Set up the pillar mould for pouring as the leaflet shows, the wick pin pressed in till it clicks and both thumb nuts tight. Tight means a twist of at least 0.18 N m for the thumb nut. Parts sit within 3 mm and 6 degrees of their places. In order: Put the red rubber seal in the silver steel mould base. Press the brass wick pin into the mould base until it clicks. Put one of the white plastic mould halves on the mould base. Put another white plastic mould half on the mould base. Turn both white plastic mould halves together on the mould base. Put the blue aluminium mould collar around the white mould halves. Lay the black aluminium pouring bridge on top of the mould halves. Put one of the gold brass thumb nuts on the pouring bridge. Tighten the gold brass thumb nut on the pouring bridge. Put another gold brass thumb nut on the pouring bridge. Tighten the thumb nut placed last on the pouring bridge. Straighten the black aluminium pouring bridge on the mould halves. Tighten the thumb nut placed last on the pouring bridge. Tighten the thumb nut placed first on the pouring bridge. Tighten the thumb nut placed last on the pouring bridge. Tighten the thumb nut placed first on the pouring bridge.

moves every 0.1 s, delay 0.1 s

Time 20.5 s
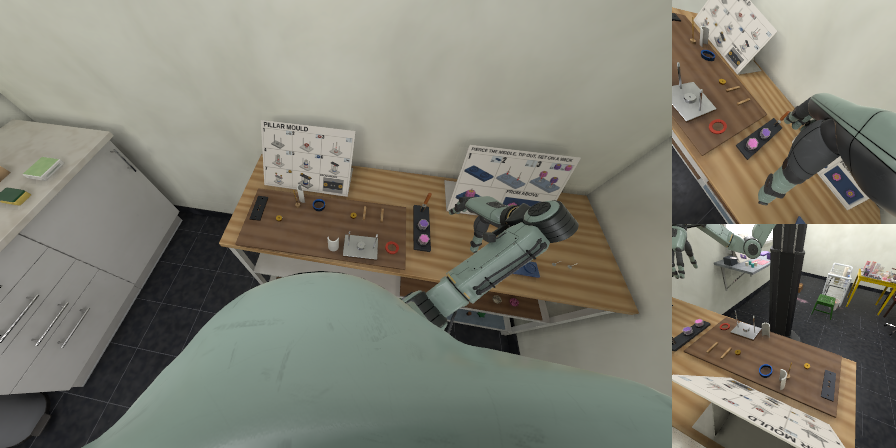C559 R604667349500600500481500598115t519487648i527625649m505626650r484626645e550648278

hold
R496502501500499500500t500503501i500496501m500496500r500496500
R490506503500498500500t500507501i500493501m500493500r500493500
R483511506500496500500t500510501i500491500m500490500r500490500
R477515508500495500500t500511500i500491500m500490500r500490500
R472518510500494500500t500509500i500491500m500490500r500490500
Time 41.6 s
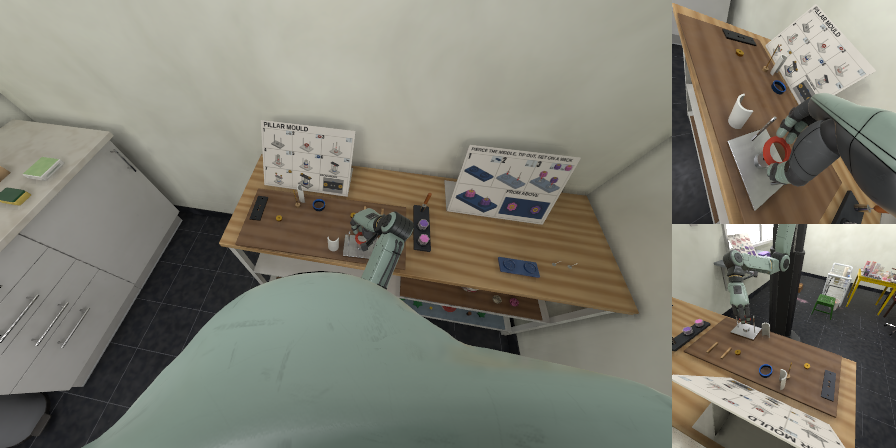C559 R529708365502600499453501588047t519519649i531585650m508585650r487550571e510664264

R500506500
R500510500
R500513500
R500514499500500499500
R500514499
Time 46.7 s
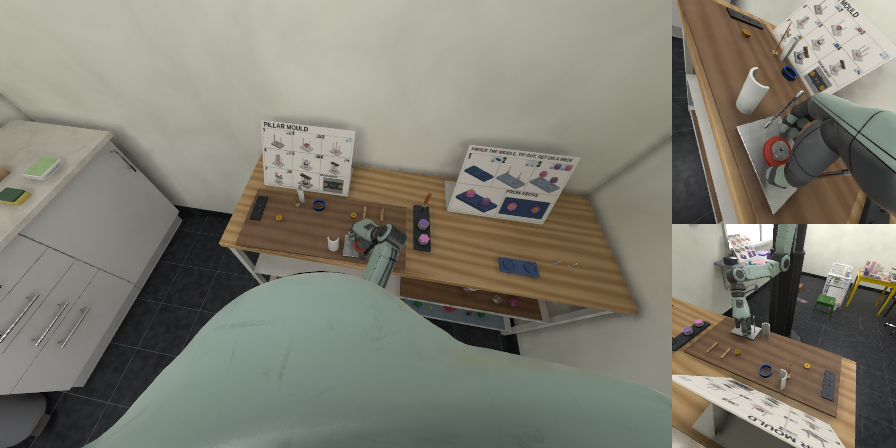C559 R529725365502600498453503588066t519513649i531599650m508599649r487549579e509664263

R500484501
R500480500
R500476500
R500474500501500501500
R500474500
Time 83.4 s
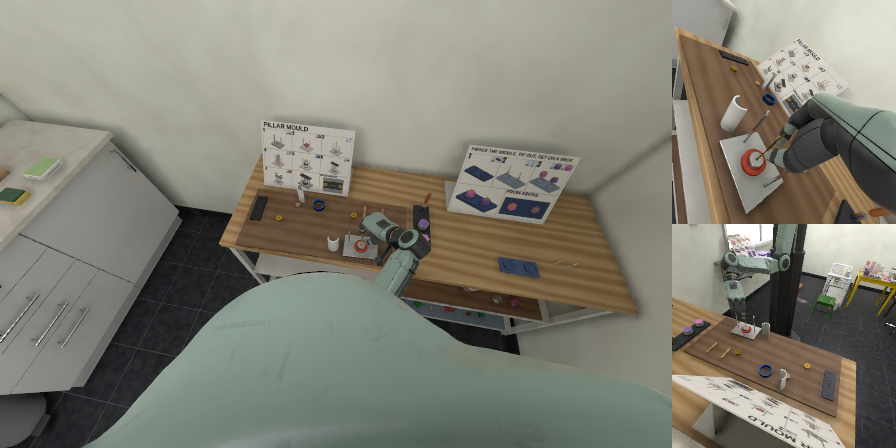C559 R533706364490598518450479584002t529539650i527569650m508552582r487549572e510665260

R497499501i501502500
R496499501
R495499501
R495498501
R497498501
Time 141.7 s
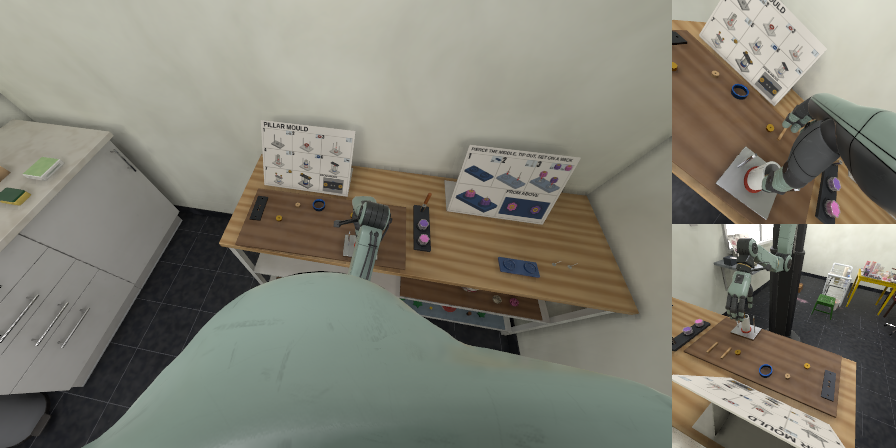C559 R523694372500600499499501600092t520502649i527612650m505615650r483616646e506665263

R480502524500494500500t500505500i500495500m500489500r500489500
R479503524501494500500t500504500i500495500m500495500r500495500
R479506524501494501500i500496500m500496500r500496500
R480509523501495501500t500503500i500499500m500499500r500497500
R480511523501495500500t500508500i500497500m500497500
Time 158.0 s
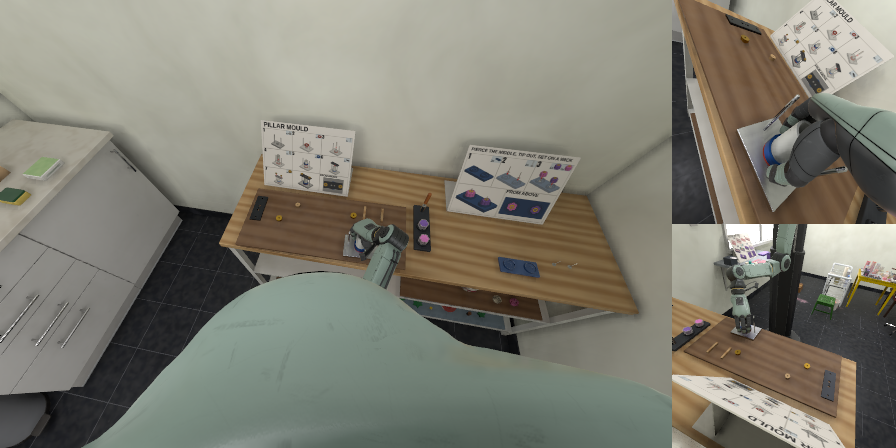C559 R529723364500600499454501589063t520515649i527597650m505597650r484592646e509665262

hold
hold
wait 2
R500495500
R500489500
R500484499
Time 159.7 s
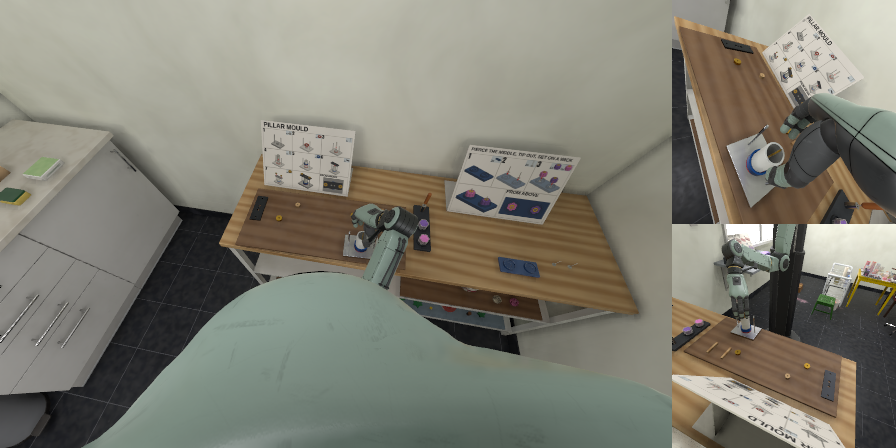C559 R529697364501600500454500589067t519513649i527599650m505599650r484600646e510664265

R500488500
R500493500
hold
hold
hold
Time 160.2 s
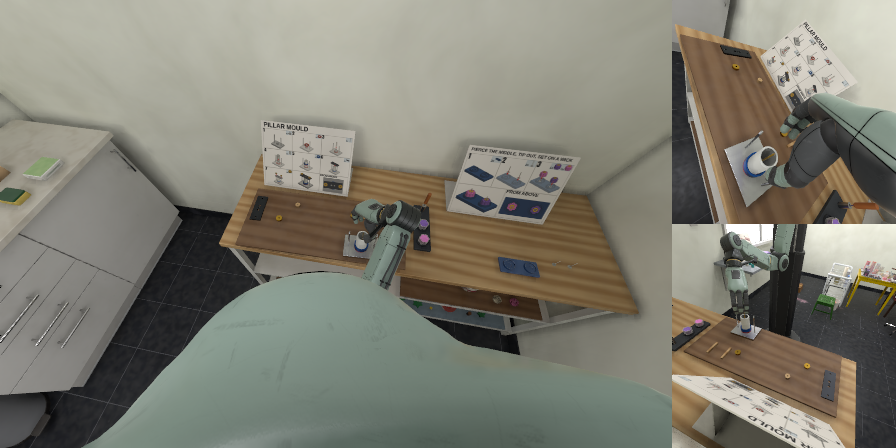C559 R529692363500600499454501589067t519513649i527599650m505599650r484600646e511664267

Rt500499500i500502500
Rt500494501i501508501m500505500r500493498
Rt500485501i502513501m501513500r501472487
Rt501483500i503520499m502521500r502451459
Rt500481498i503518498m503521500r503460442
Rm502514499r502482452
Rm501506499
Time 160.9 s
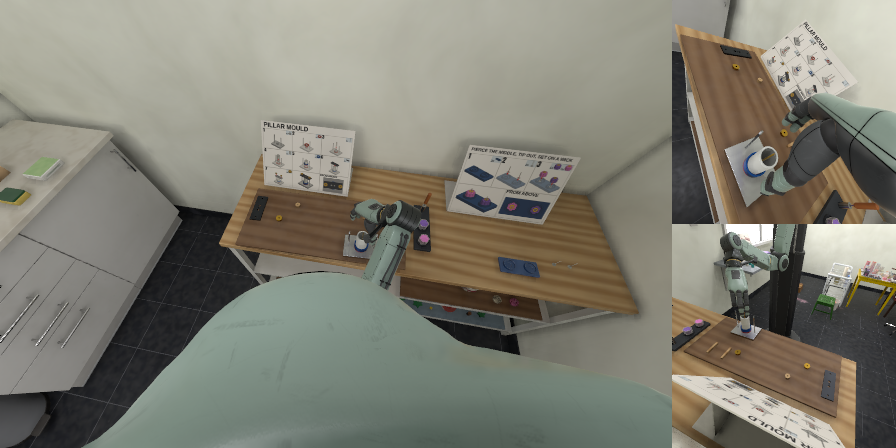C559 R529692363500600499454501589108t520493649i530621650m507620651r486550604e511664267

Rr500500493
Rr500500498
R496499502500499500500t500507501i500494501m500496500
R489497505500497500500t500511501i500491501m500493500
R481495509500495500500t500513501i500489500m500490500
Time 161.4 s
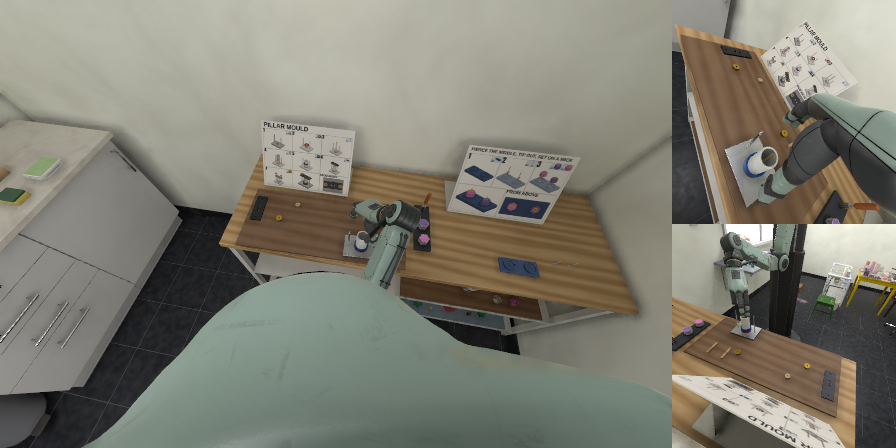C559 R528692364500600499453501588115t519489648i531623650m508625650r487548580e511664267

R473493512500493500500t500511500i500490500m500490500
R468491515500492500500t500511500i500490500m500489500
R465490516500492500500t500510500i500490500m500489500
R464490517500491501500t500506500i500491500m500489500
R463490518500491501500t500504500i500496500m500495500
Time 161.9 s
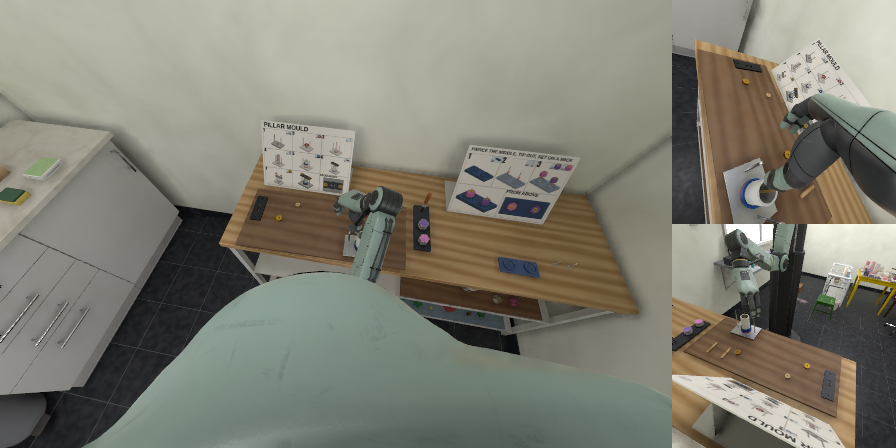C559 R513688371501600499442501581079t520508649i531605650m508608650r487548580e510662273

R462489518500491501500i500497500m500495500
R461489517501491501500t500503500m500499500r500500499
R461489517501491501500t500499500i500499500m500499500r500499500
R462489517500491501500t500501500i500499500m500499500r500500501
R464488518500491501500r500500501
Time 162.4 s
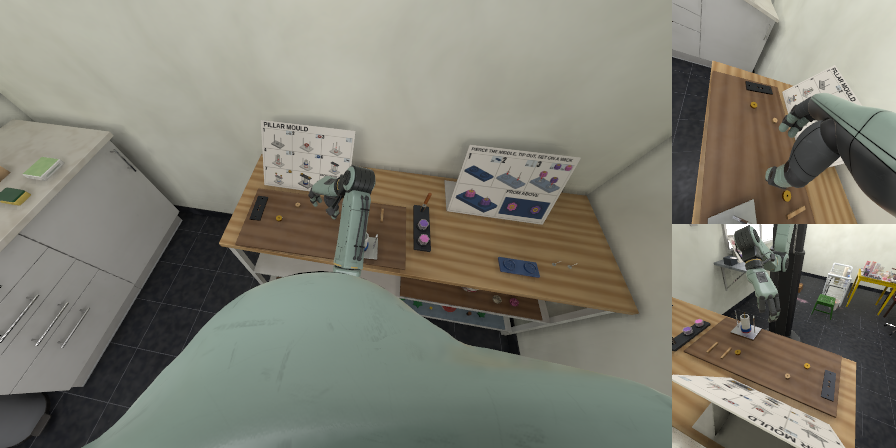C559 R492682380501600499429501570069t520512649i531600650m508601650r487548579e507659285

R464488518501491501500
R464489518501491500500
R464490517500491500500
R464490516500491501500i500501500
R462490516501491501500
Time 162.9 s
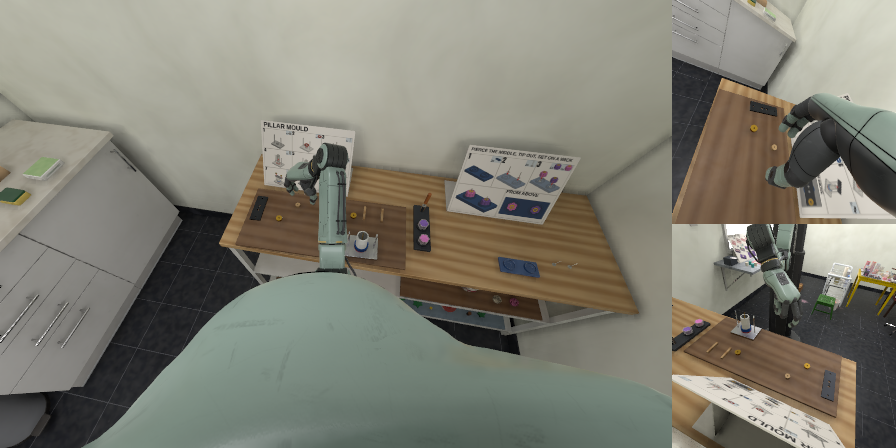C559 R471676390501600499417501556068t520513649i531599650m508600650r487548580e501652299

R461489517501491501500
R461489518501491501500
R462489518501491500500
R463489517500491500500
R463489517500492501500
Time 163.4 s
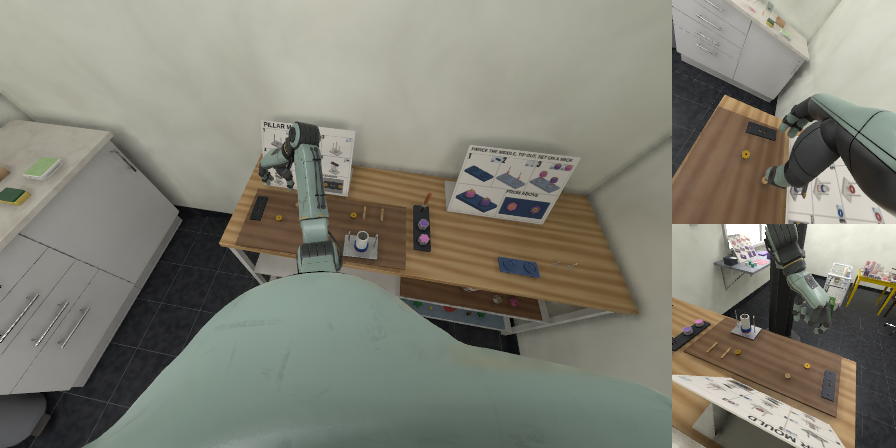C559 R450670400501600500409501541068t520513649i531600650m508600650r487548580e492642312

R463489516501492501500
R462488516501491501500
R462489516501491501500
R464490516501491501500
R467490515501492500500
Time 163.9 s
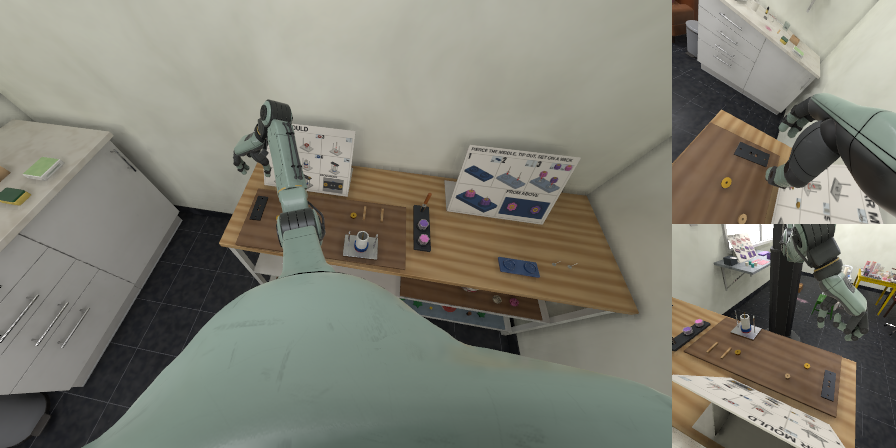C559 R429664409500600499403501524068t520513649i531600650m508600650r487548580e481627326

R473490513501494500500
R478492510501495501500
R486495506501497501500
hold
hold
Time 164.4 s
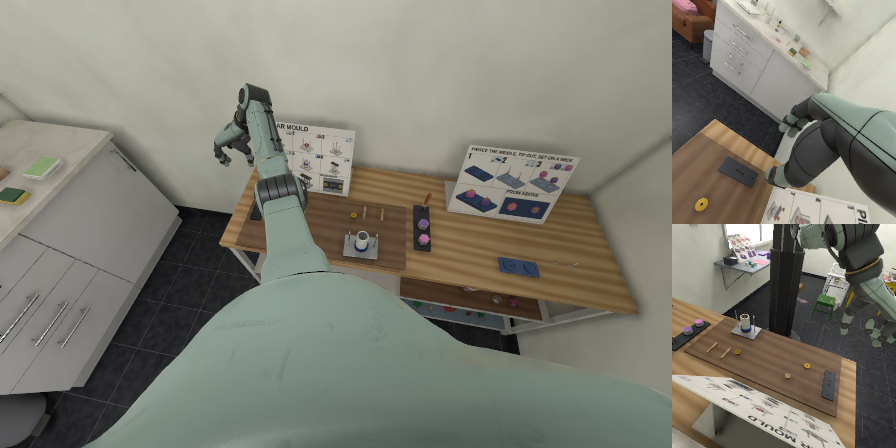C559 R415660415501600500401501513068t520513649i531600650m508600650r487548580e473609334

hold
hold
R500501500
R500503500
R500507500e500506501
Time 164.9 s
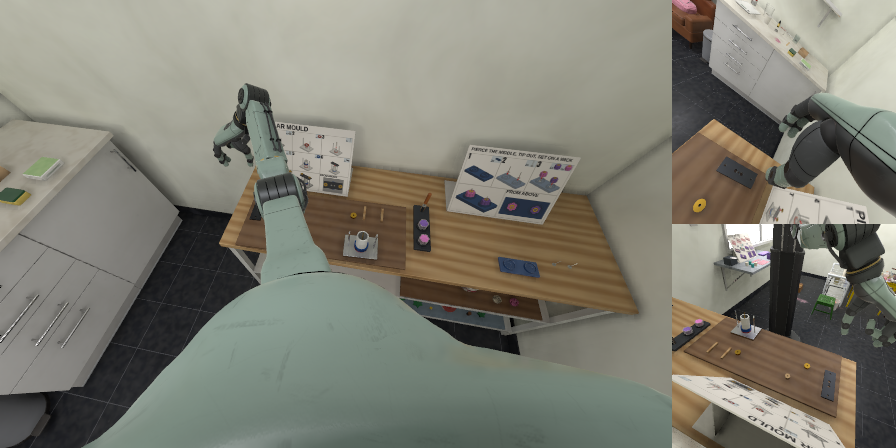C559 R415660415500600500401500513068t520513649i531600650m508600650r487548580e473610334

R500512500e500513501
R500517500e500518501
R500521500e500519500
R500524500e500519500
R500522500e500519500
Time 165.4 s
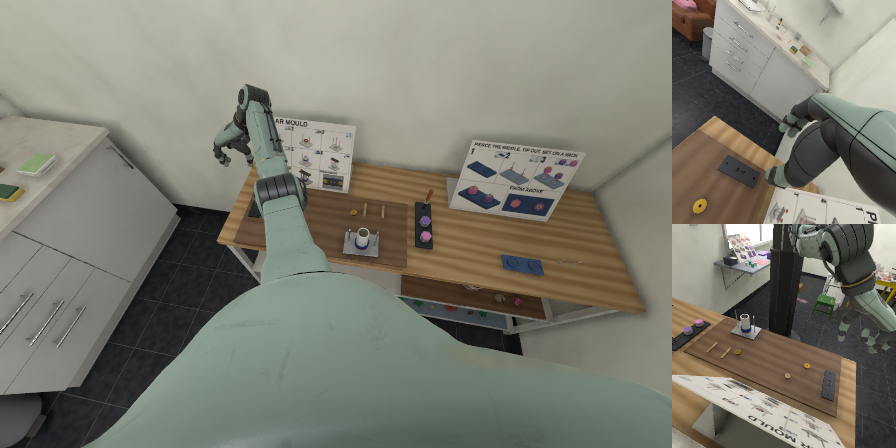C559 R415661415500600500401500513068t520513649i531600650m508600650r487548580e473610334

R500520500e500519500
R500517500e500518500
R500517500e500518500
R500517500e500518501
R500519500e500519500
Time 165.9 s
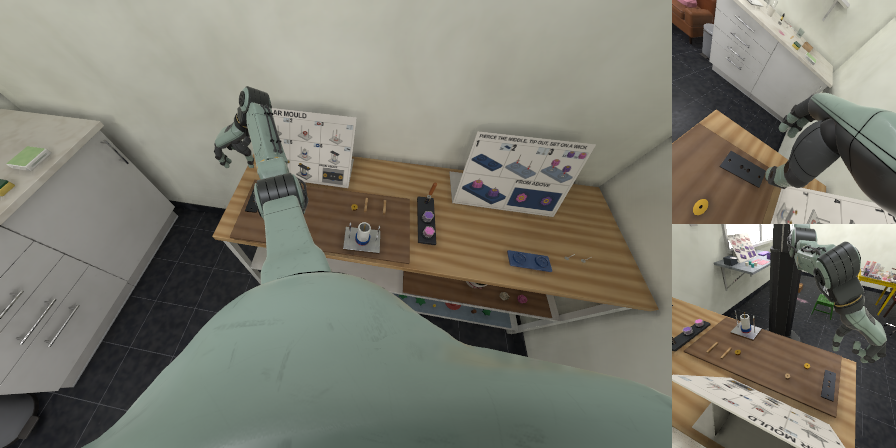C559 R415662415500600500401500513068t520513649i531600650m508600650r487548580e473610334

R500519500e500519500
R500518500e500519500
R500518500e500519501
R500519500e500519500
R500519500e500519500
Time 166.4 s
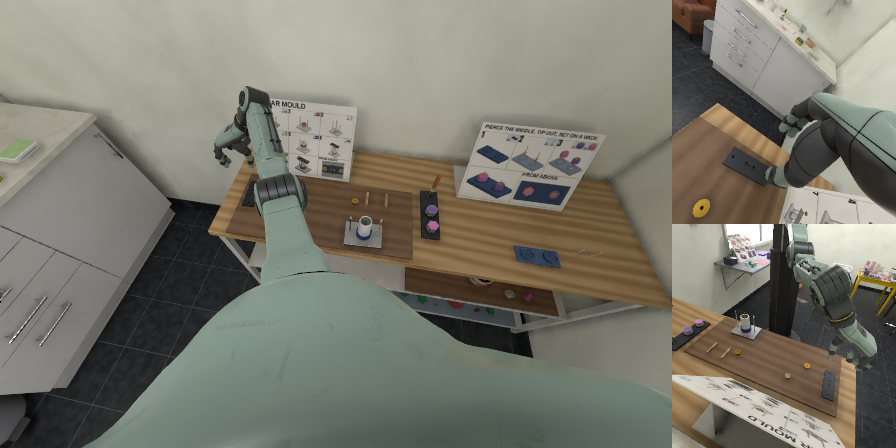C559 R415662415500600500401500513068t520513649i531600650m508600650r487548580e473610334

R500518500e500519500
R500519500e500519500
R500518500e500519500
R500518500e500519500
R500519500e500519500
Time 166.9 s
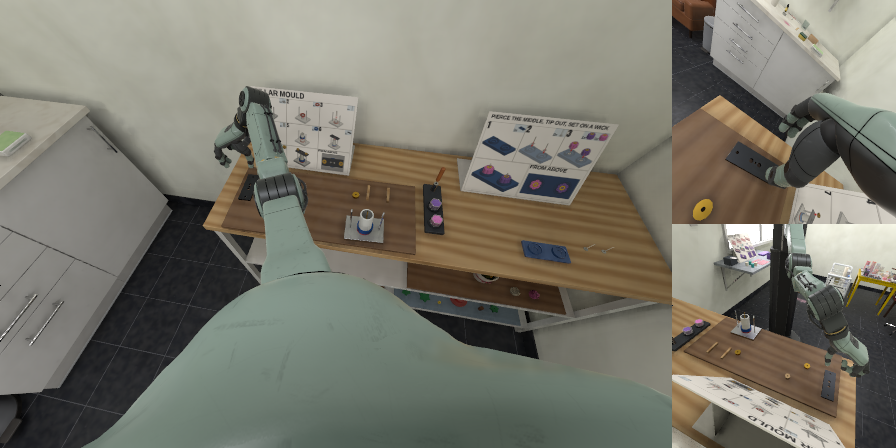C559 R415662415500600500401500513068t520513649i531600650m508600650r487548580e473610334

R501519500e500519500
R501518500e500519500
R500519500e500519500
R500519500e500519500
R500516500e500519500
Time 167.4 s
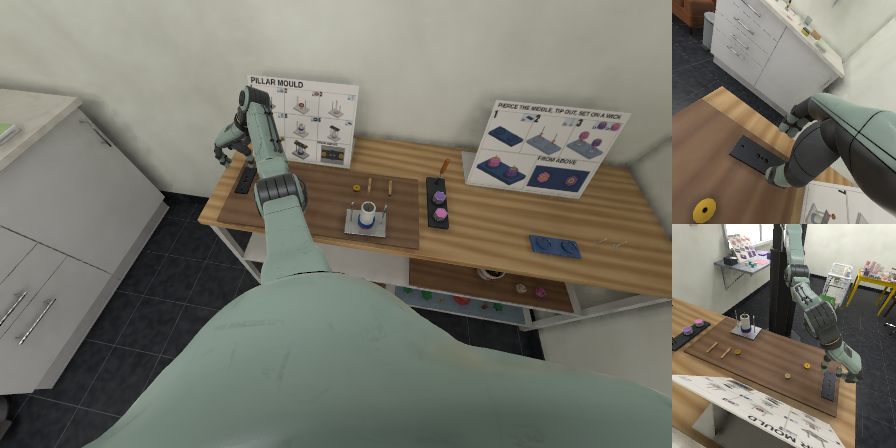C559 R415662415500600500401500513068t520513649i531600650m508600650r487548580e473610334

R500512500e500518501
R500507499
hold
hold
R500501500
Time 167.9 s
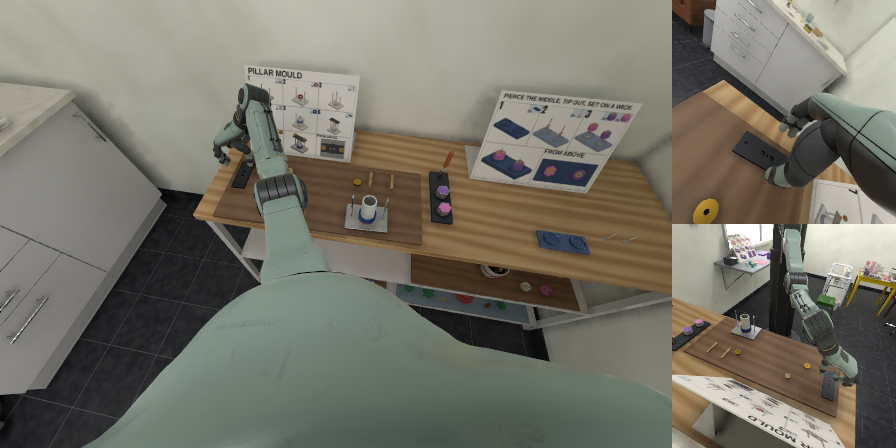C559 R415660415500600500401500513068t520513649i531600650m508600650r487548580e473610334

hold
hold
R500504499t500503500i500497500m500497500
R500507499t500501500i500499500m500499500
R500511500t500505500i500498500m500498500r500500498
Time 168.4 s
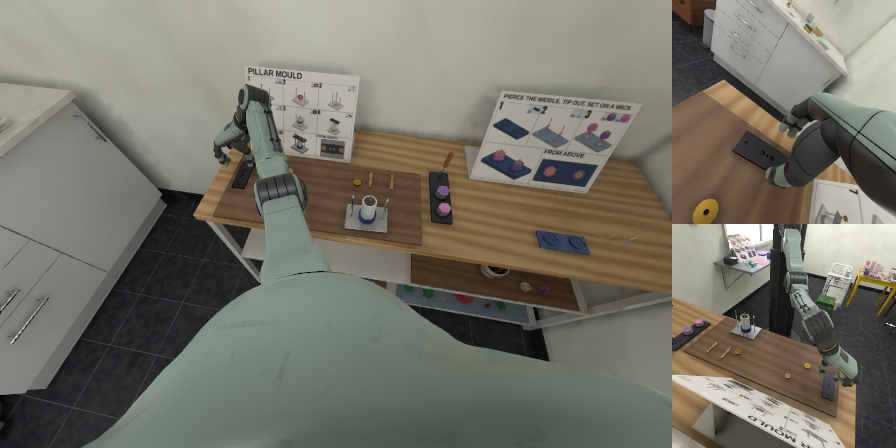C559 R415661415500600500401500513067t520513649i531599650m508599650r487548580e473610334

R499514500500500501500t500501500r500500499
R499516500
R499517499t500504500i500497500m500497500r500500499
R499515499t500501500m500498500r500500501
R499514499500500501500t500503500m500498500r500500501
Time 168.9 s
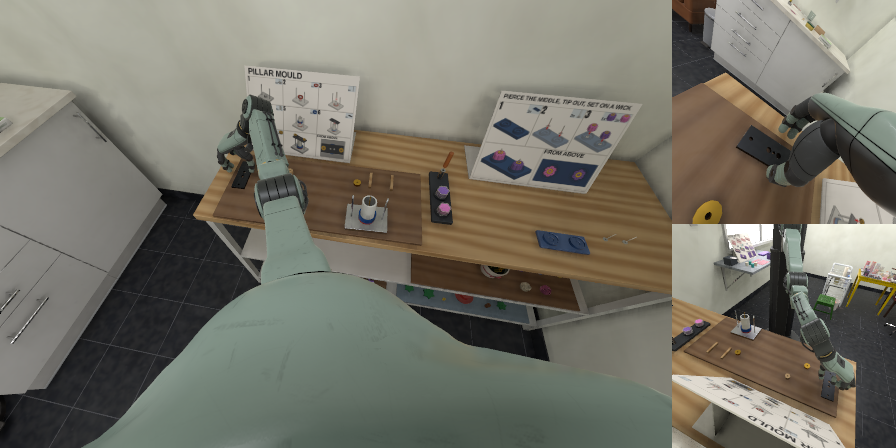C559 R414669414499600500401499513061t520517649i531597650m508597650r487548579e473610334

R500511500t500499500
R501508500
R501504500
hold
hold
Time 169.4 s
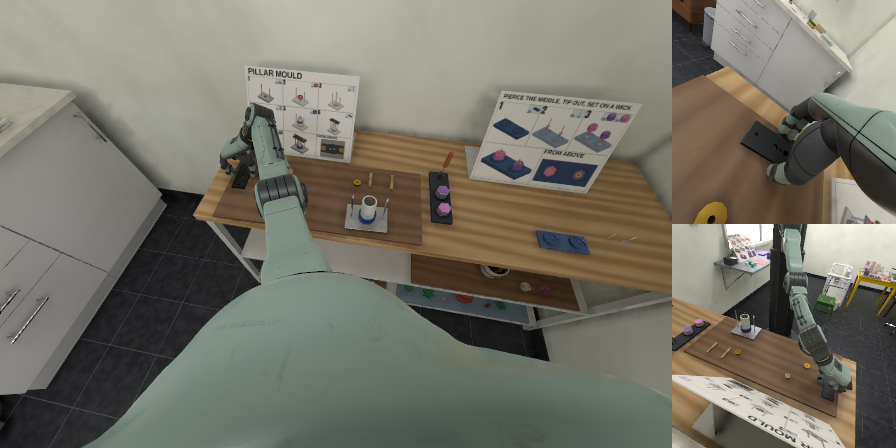C559 R414674414499600500401499513058t520518649i531595650m508595650r487548580e473610334

Rt500503500i500496500m500497500
Rt500507500i500493500m500493500
Rt500510500i500490500m500490500
Rt500505500i500494500m500495500
Rt500499500i500501500m500499500
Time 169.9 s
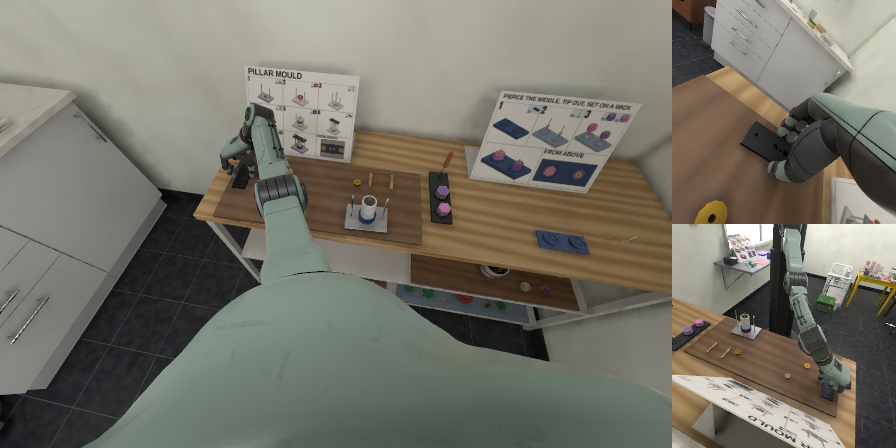C559 R414674415499600500401499513046t520523649i531588650m508588650r487548580e473610334

Rt500503499i500498499m500499499r500500499
Rt500507499i499496499m500498499r500500497
Rr500500496
Rm500497499r500500496
Rr500500497
Rr500501497
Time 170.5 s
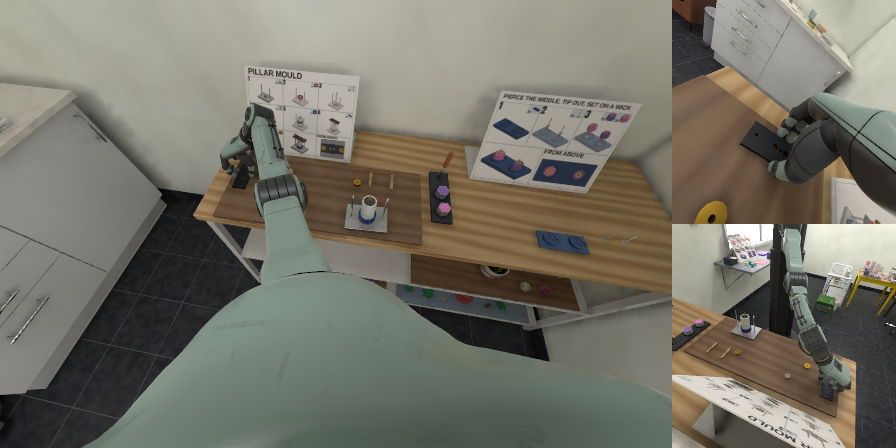C559 R414674414499600500401499513045t520523649i530587650m508587649r487548575e473610334

hold
hold
Rt500507499r500501498
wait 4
R499500500
R499498501
R500496501
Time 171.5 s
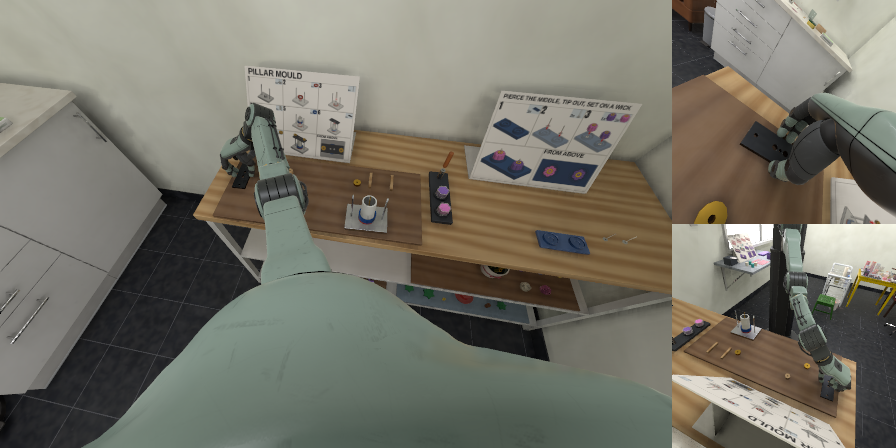C559 R414674414499600500401499513044t519523649i530587650m508587649r486550571e473610334

R500494500
R500493500t500504500i500497500m500498500
R500492500t500504500i500497500m500497500
R500492500t500504500i500496500m500496500r500501498
R500494500t500497500i501501500m500502501r500498509
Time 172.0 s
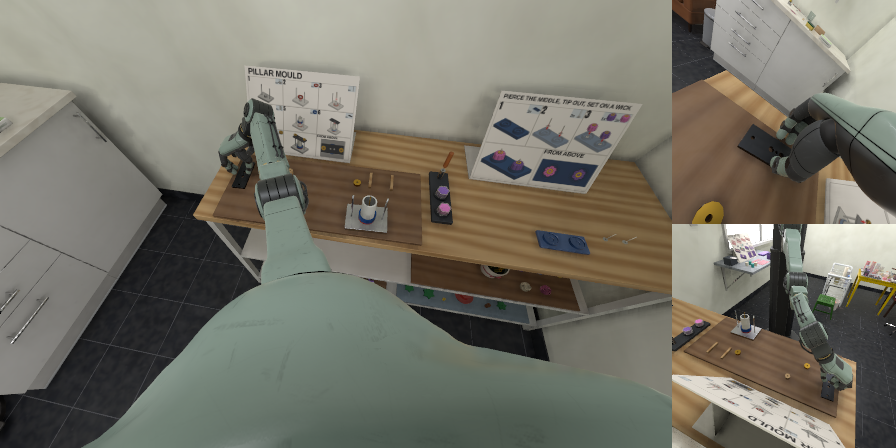C559 R414670415499600500401499513032t520531648i530582649m508583649r486550571e473610334

R500495500t500496500m500502501r500499507
R500496500t500497501r500499507
R501498500r500500503
hold
R500499500
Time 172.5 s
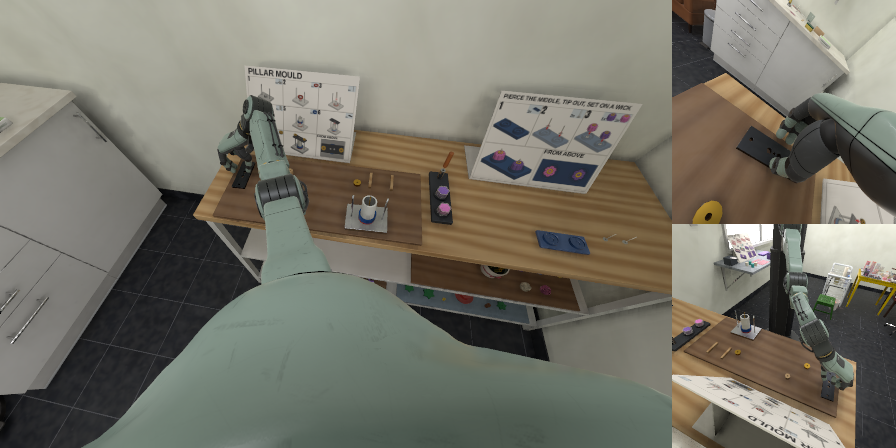C559 R415668415499600500401499513036t520529649i531583650m508584650r487549580e473610334

hold
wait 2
Rt500499500i500503501m500499500
Rt500490502i498513503m499491496
Rt500480502i496523503m498477475
Rt500468500i494529500m500471453
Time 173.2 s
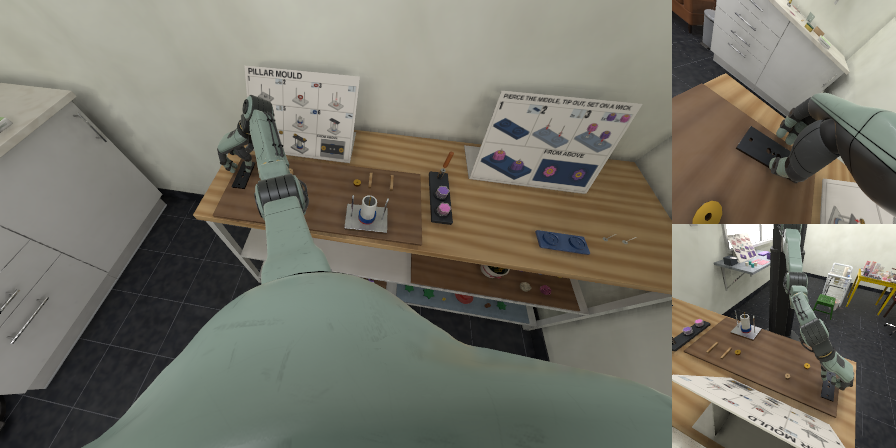C559 R414668415499600500401499513039t520526649i531588651m508581649r487549580e473610334

Rt500469497i494527496m502481451
Ri493517496m501493473
Rt500490497i495509497m500498490
Rt500496499m500500495
hold
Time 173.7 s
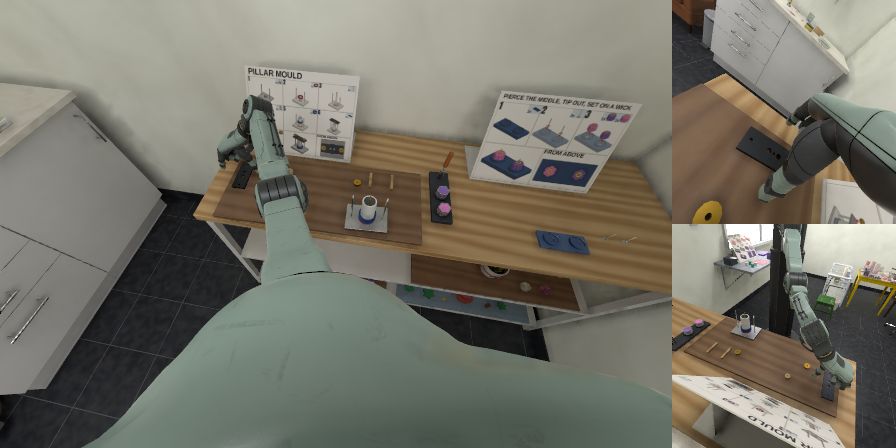C559 R414668415499600500401499513081t520489648i521625649m508552594r487549580e473610334

R500503499t500508501i499498500m500501497
R501506499500499499500t500512501i499495501
R501506499t500511501i500493501
R500503500500500499500t500509500i500494499
Rt500509500i500496498
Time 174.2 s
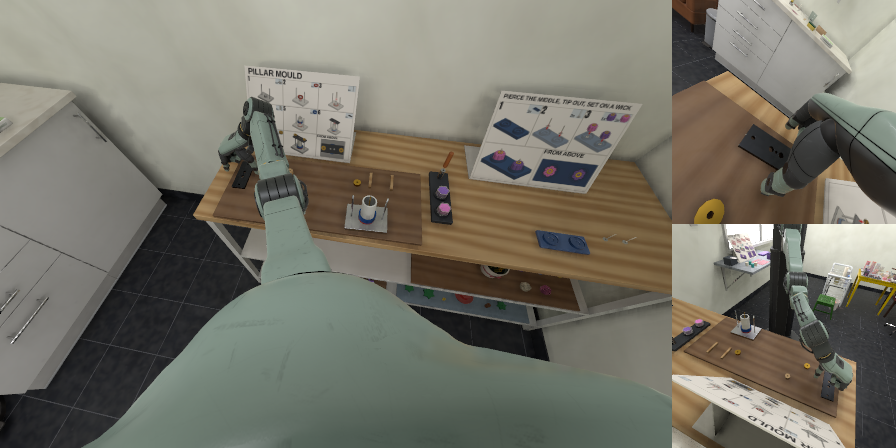C559 R415670414499600500401499512066t520498649i520614652m508553590r487549580e473610334

Rt500511500
R501499500t500510496i500496499
Rt501510490i500493500
Rt501509486i500490496
Ri500490490
